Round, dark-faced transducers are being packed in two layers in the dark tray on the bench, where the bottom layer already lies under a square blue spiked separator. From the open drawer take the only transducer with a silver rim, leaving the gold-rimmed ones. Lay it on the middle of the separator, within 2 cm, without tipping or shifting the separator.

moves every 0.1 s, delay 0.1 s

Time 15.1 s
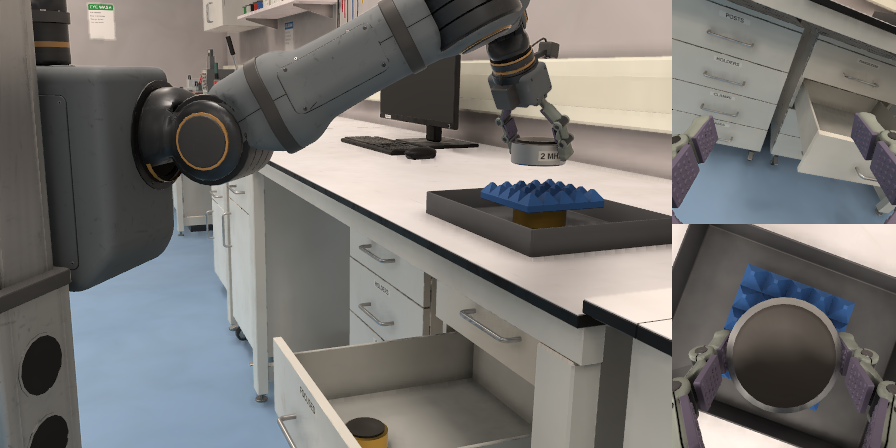C512 R580529535539587531562500421082e531481440 L396589618596507526526467409106e337575523

R499500500
R501504502
R504509504
R505513505
R504515504
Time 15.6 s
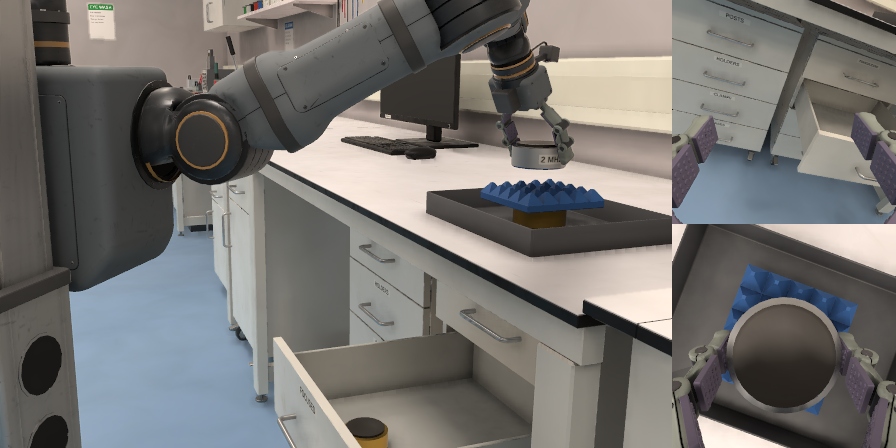C512 R581532536539587531562500421082e531480442 L396589618596507526527467410106e337575523

R502514503
R500511501
R499508499
R498506499
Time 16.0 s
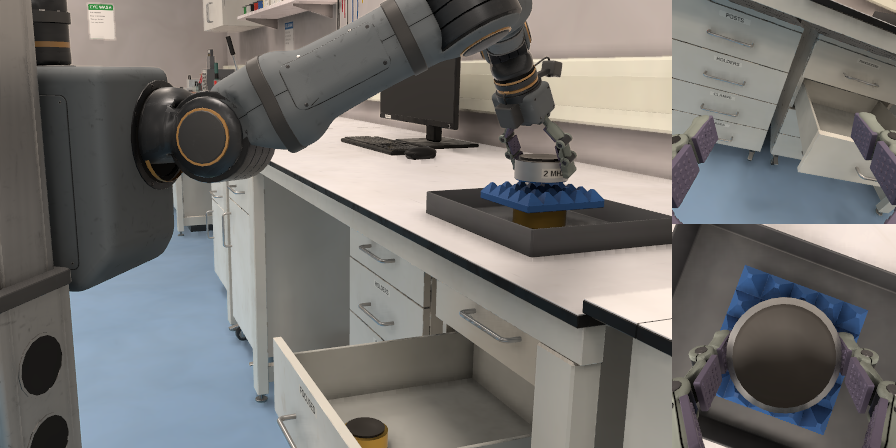C512 R582537538539587531561500421082e532481443 L396589618596507526527467410106e337575523

R499505499500500500524
hold
hold
hold
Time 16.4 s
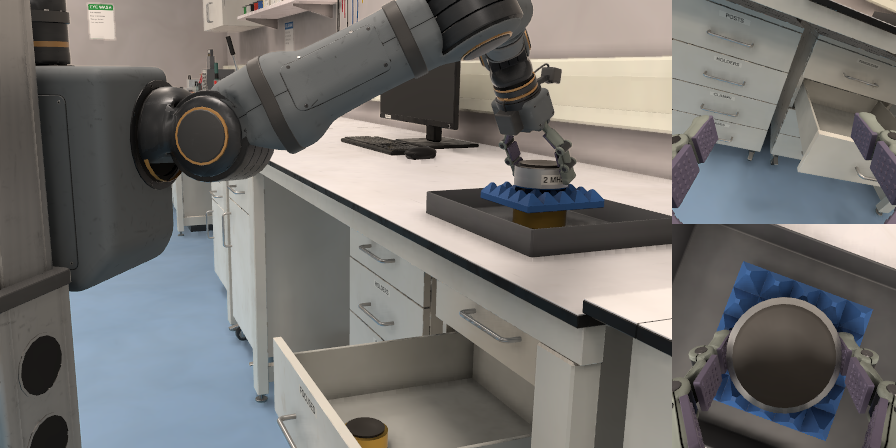C512 R582539538539587531562500421084e533482444 L396589618596507526526467409106e337575523

hold
hold
hold
hold
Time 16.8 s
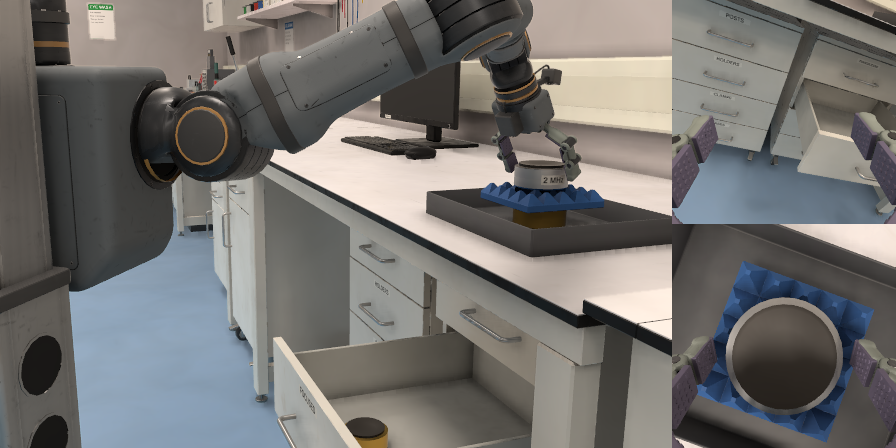C512 R582539538539587531562500421106e533482444 L396589618596507526526467409106e337575523

R498495498
R496491496
R492482494
R489474491
R485465488
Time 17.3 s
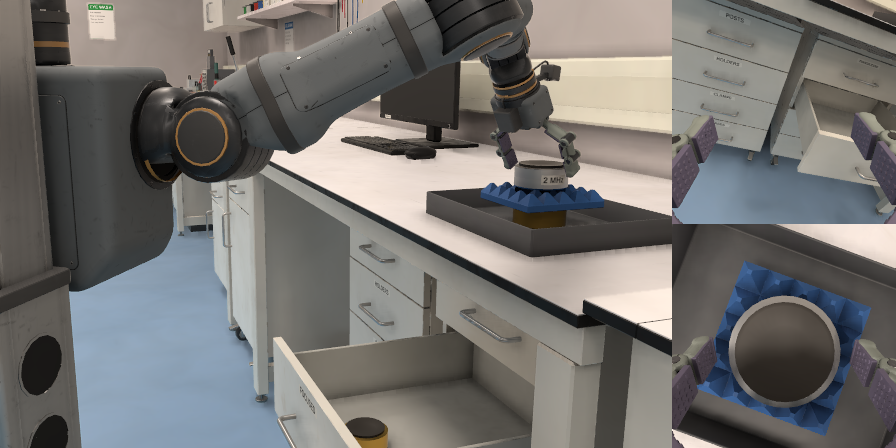C512 R581537537539587531562500421106e533482443 L396589618596507526526467409106e337575523

R481461485
R480461484
R481466485
R486474488
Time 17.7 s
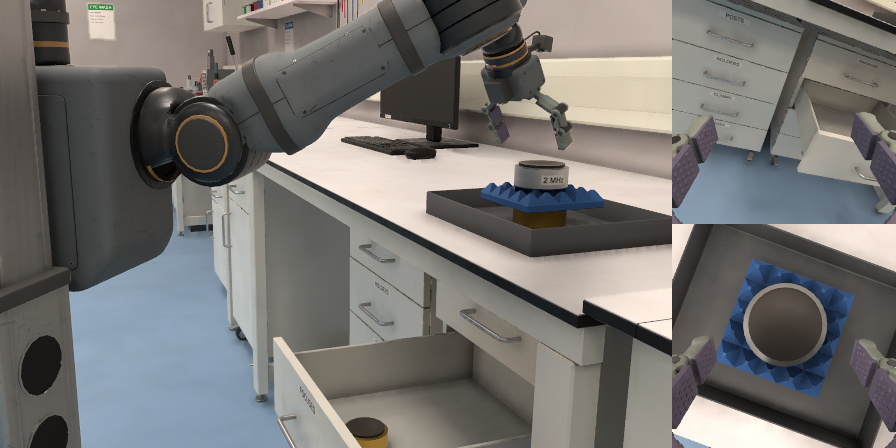C512 R575524533539586531562500421106e530481436 L396589618596507526526467409106e337575523

R490483492
R494491495
hold
hold
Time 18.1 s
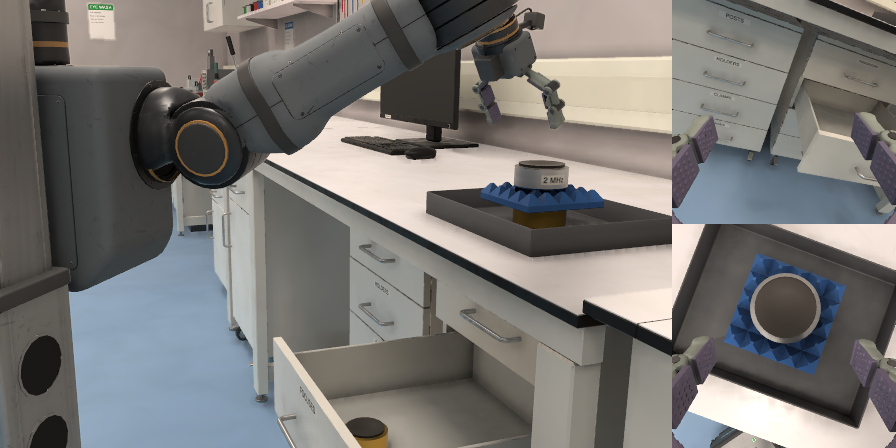C512 R572518531539587531562500421106e529479435 L396589618596507526526467409106e337575523

hold
hold
hold
R500499499
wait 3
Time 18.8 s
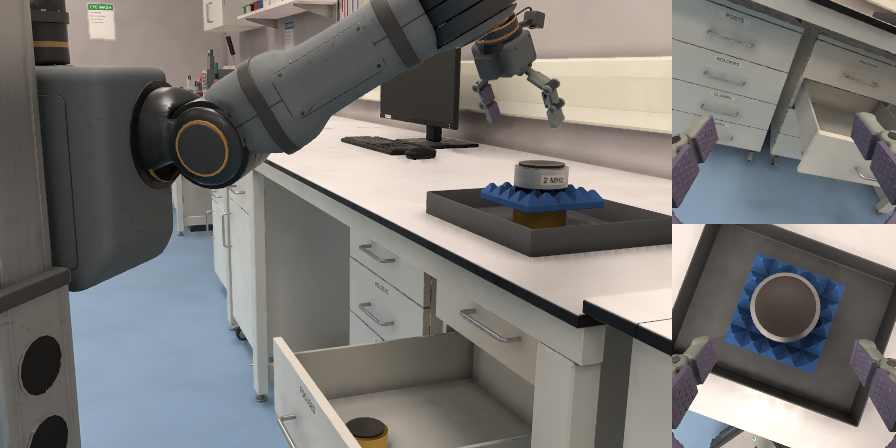C512 R572518530539587531561500421106e529479435 L396589618596507526526467409106e337575523

hold
hold
hold
hold
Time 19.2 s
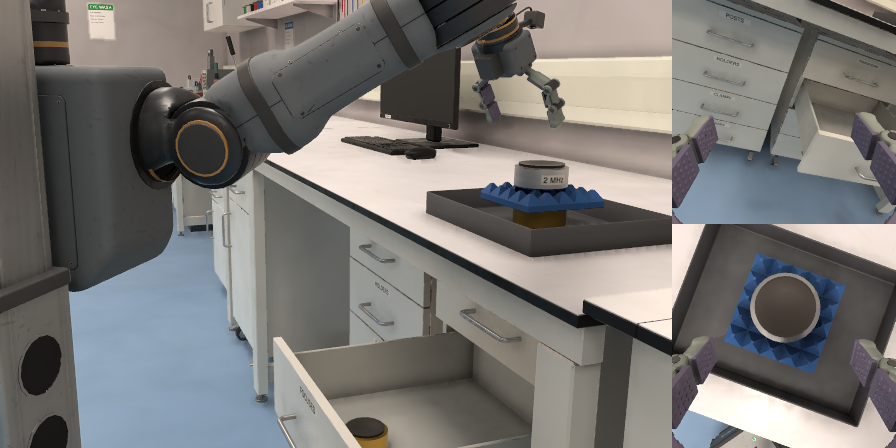C512 R572518530539587531561500421106e529479435 L396589618596507526526467409106e337575523

hold
hold
hold
hold
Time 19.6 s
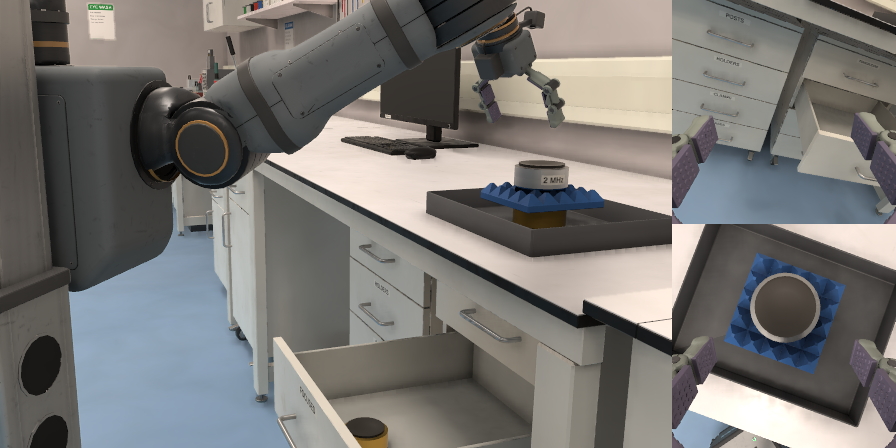C512 R572518530539587531561500421106e529479435 L396589618596507526526467410106e337575523

done
